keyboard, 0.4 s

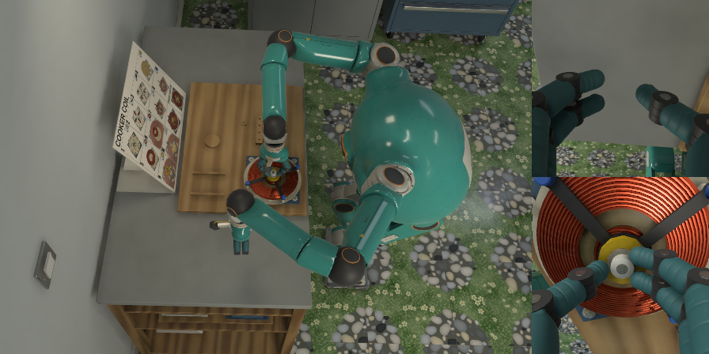R 90 1480 901, 5 100 -2, -96 5 27, 17, tips 0 -18 146, 12 16 147, -12 16 147. L -11 1407 619, 1 100 0, -4 0 100, 26, tips 0 22 145, 12 -21 146, -12 -21 146. Base. Camera 1552, 4 86 51, 100 -4 0

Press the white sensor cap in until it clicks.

R> r1 z6 index 0 1 0 middle 0 1 0 L> x1
